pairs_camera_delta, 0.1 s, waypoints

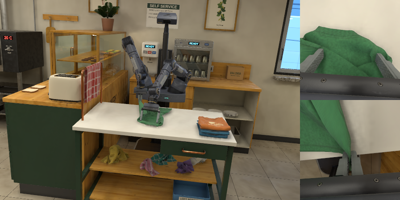R -87 12 2311, -6 96 26, -99 -9 12, 5. L -7 147 1917, -18 95 -26, -97 -12 21, 110. Base. Camera 1452, 6 -96 -27

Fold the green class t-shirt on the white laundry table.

R: position x=-12 y=+2 z=+2 rotation rx=+0.0 ry=-0.7 rz=-0.1 grip=+2 | L: position x=+0 y=+2 z=+1 rotation rx=+0.3 ry=+0.2 rz=-0.6 | base forward=+0 left=+0 turn_left=+0.0
